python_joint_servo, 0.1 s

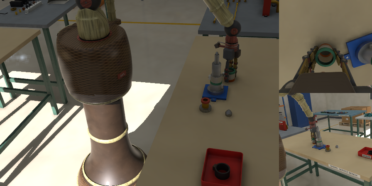R joints -39 66 8 72 0 34 34, 580 446 23, 0 0 -100, 8 -100 0, 57. Torso joints 426. Base. Camera 1309 -980 978, -59 59 -55, 74 66 -9
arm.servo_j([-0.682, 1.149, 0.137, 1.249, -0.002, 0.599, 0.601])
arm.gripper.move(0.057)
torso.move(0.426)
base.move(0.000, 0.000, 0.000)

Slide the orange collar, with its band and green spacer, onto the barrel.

arm.servo_j([-0.681, 1.120, 0.138, 1.270, -0.002, 0.606, 0.601])
arm.gripper.move(0.046)
